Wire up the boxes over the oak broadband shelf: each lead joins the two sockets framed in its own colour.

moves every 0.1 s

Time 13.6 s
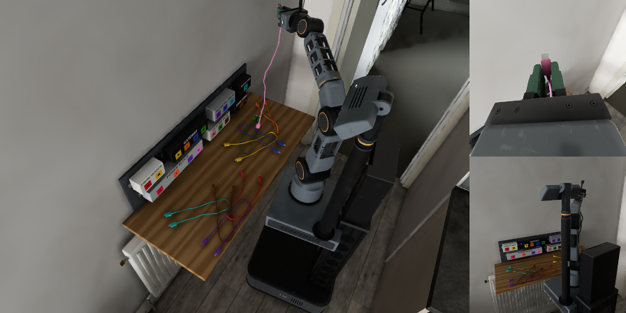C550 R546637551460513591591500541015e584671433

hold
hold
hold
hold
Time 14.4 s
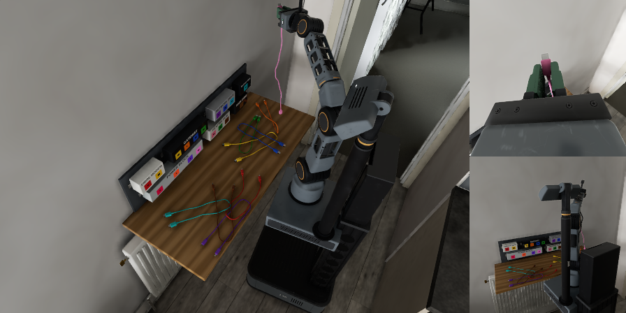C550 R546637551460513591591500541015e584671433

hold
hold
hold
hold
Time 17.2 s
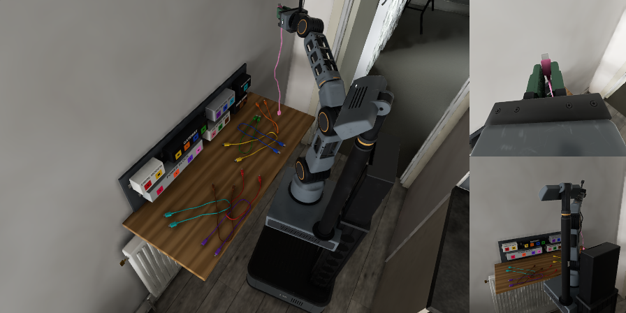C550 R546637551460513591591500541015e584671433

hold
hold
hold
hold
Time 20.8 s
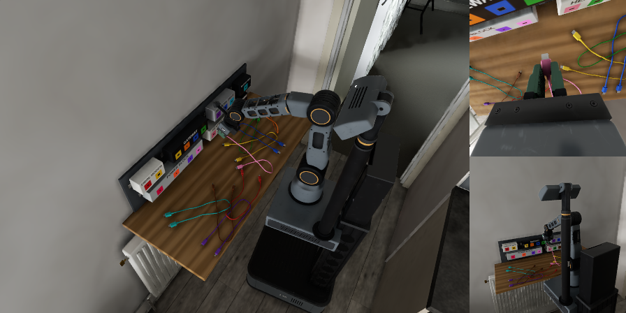C550 R486751492466591524558500582015e576671446

R481551495
R480551499500498501500
R479549503500498501500
R478542506500498501500
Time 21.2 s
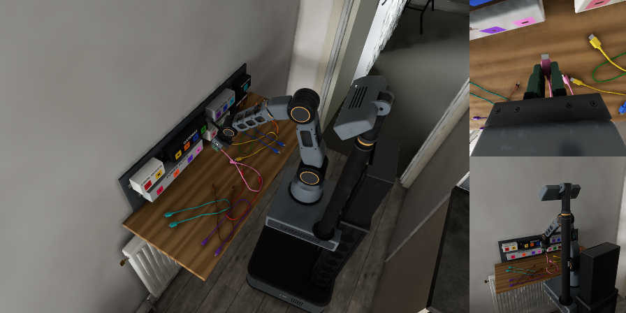C550 R478771491465591523555500583015e560674453

R476534507500498501500
R477520504
R480507501
R488500499
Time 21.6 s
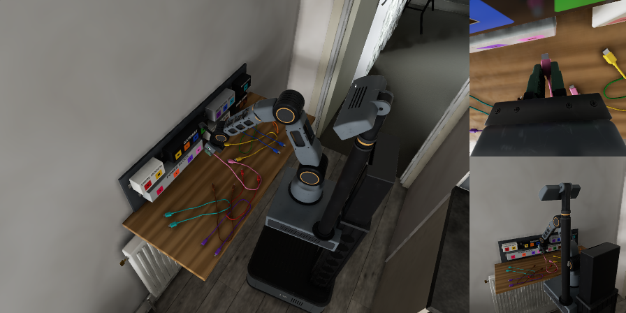C550 R469779493464591522554500584015e548679457

R496499500
hold
hold
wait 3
R496501499
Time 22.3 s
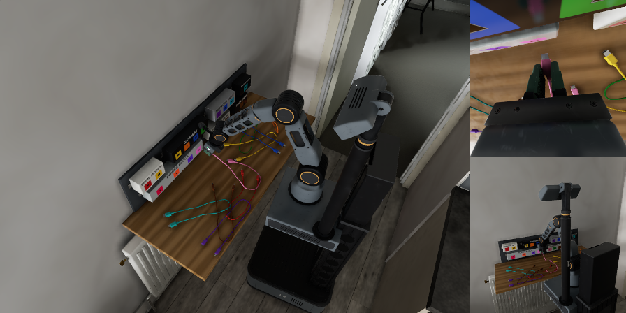C550 R469779493464591522554501584015e548679457

R493503498501499499500
R490504497
R490504498
R491502500
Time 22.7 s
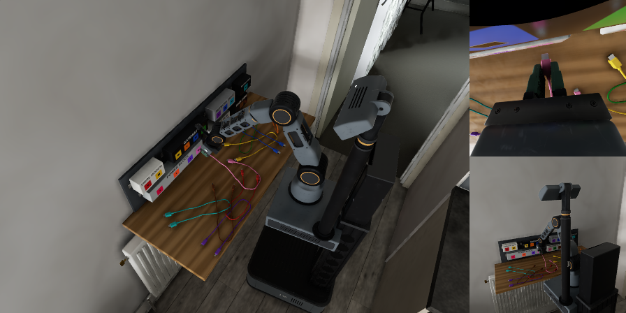C550 R466780492465591523553499585015e545680457

R492501502
R494500502
R496500502
R497500502
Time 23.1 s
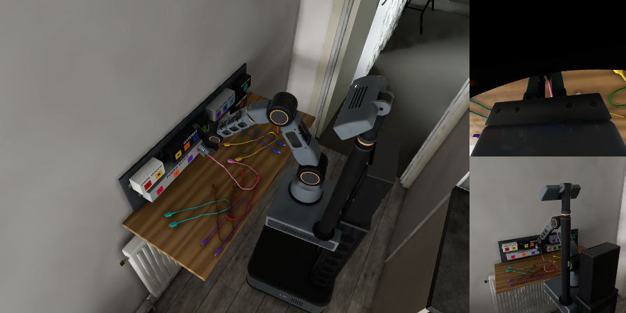C550 R463780492465591523553499585015e543682458

R497500503
R495500504500500501500
R493500504501500502500
R492500505
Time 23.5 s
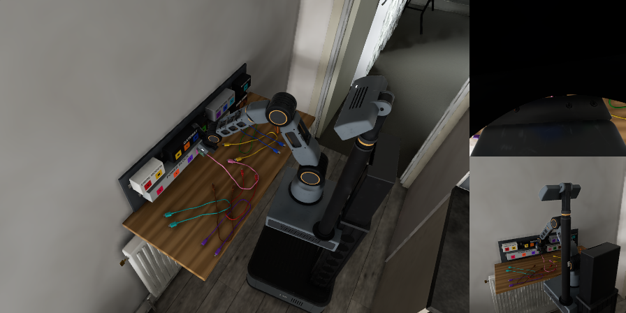C550 R462781493464591523553499585015e542682458

R491500506
R491500506501500502500
R490500507
R489500507
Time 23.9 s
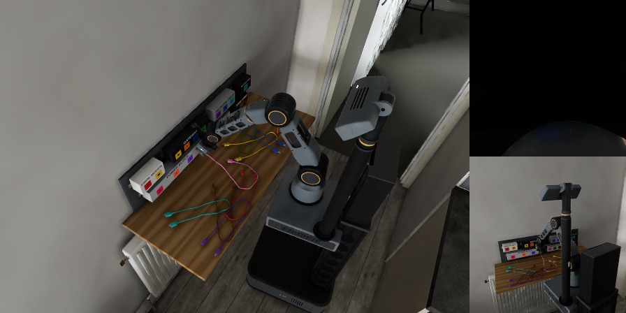C550 R461781494464591523553499585015e541683459

hold
hold
R493500504501500502500
R497500502500500501500
R499500500
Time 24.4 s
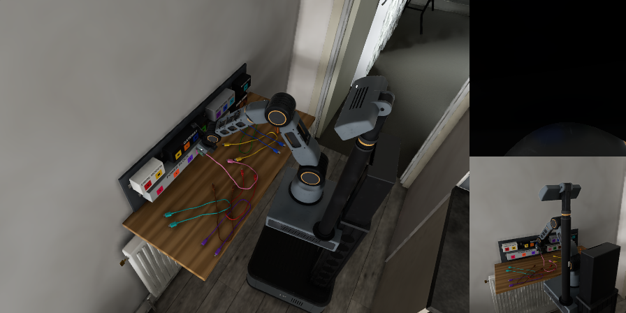C550 R461781494464591523553499585015e541683459

R501500499500500500500
R502500499
hold
hold
R500500500500500500500
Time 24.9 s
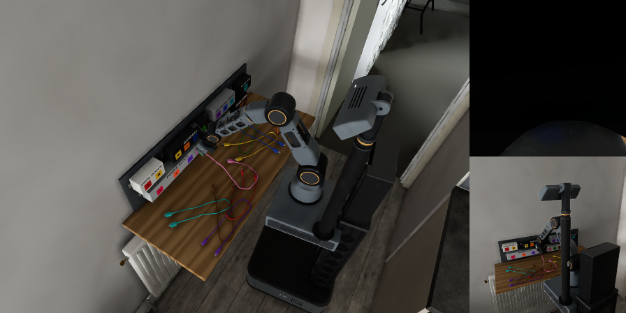C550 R461781494464590523553499585015e542682459

hold
hold
hold
R501500499500500500510
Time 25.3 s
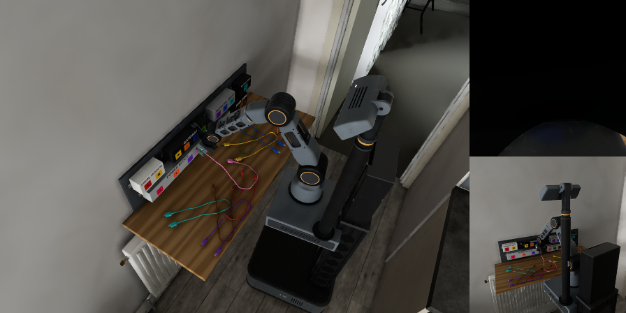C550 R461781494464590523553499585015e542683459

hold
hold
hold
hold
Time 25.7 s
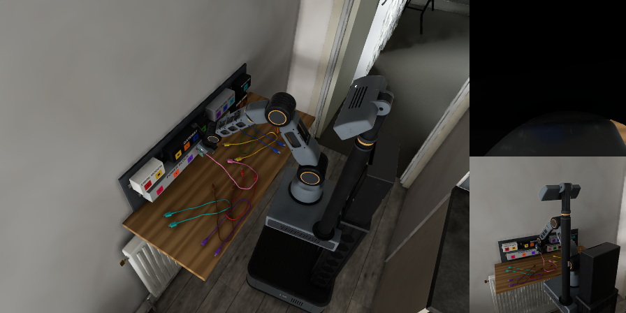C550 R461781494464590523553499585025e542682459

R500499500
R501496500500500500505
R505488498
R510478495499500500500
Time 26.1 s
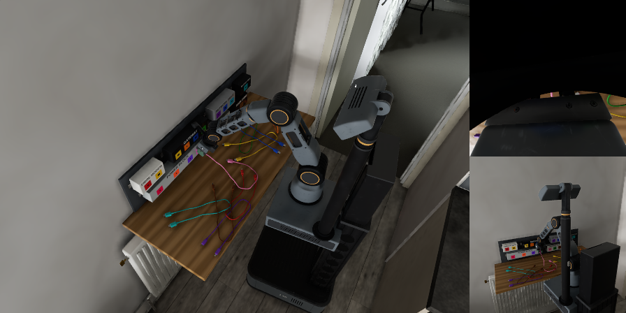C550 R462779493464590523553499585030e543681458

R515469492
R523471492500498499500
R534489495500493499500
R542510500500489500500
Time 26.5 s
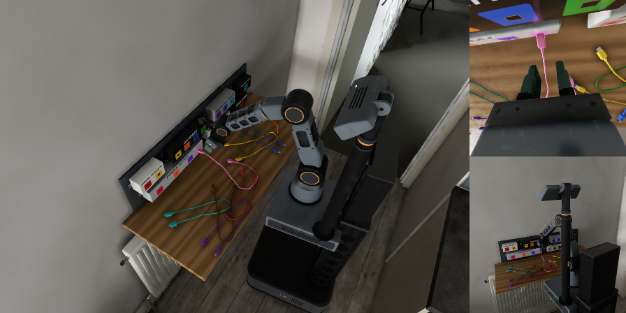C550 R474770490463591520548500588030e555675454

R544523503500486500500
R543526503500485500500
R539524503500486500500
R533521502500488500500
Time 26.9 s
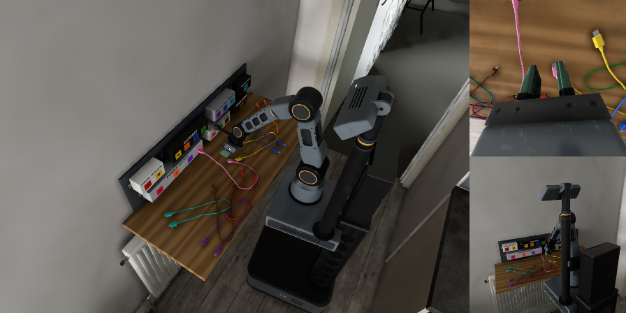C550 R491779492459590513530500595030e562673455

R524516501500491500500
R515511501500495500500
hold
R502502500500499499500
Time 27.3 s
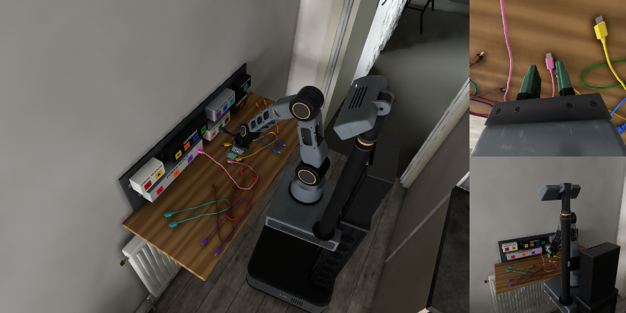C550 R496783492459591510524500597030e563673456

hold
hold
hold
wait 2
R494499502500500501497
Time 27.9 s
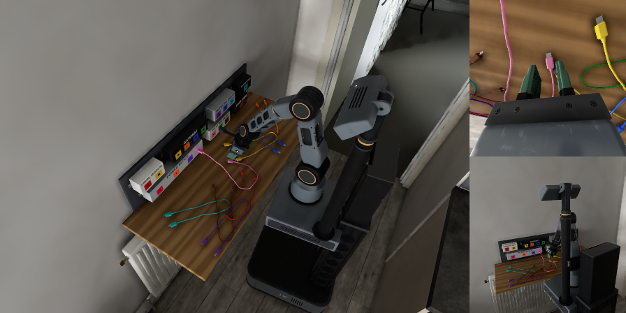C550 R496783492459591510524500597030e563673456

R489499503500499501500
R488506503
R490514503
R494522501
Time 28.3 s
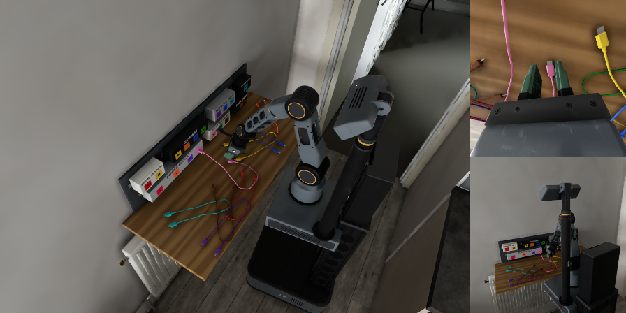C550 R492786493459591510523500597027e559675458

R498526501500500501500
R504522499
R510515499
R513508497
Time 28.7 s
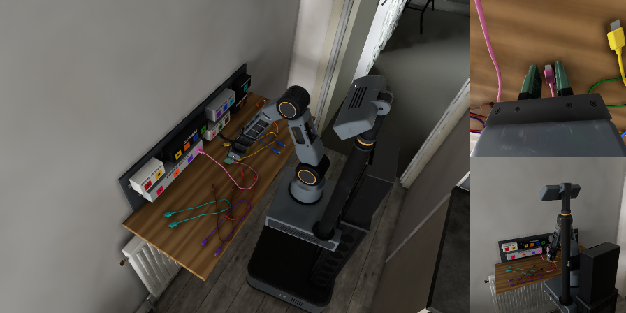C550 R494795493458590510523500597027e553678462

R513504497
R509502498
R505502499
hold
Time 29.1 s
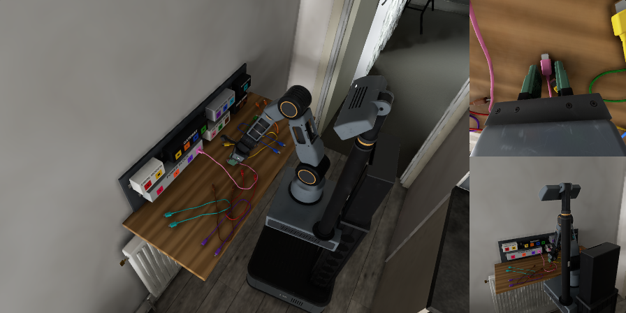C550 R498796492458590510523500597027e554677462

hold
hold
R500501500500500500473
hold
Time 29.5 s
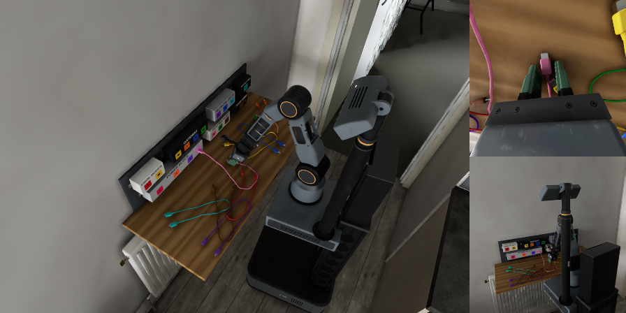C550 R498796492458590510523500597027e554678462

hold
hold
hold
hold
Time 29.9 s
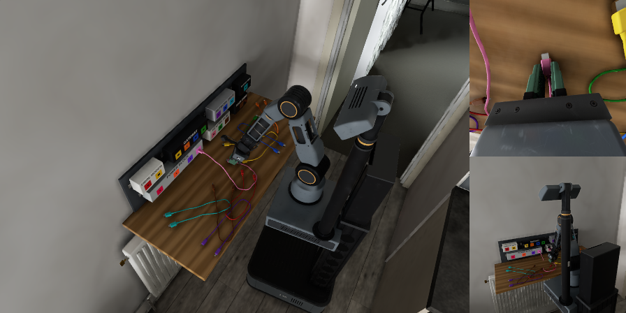C550 R498796492459590510523500597015e554678462

hold
hold
hold
hold
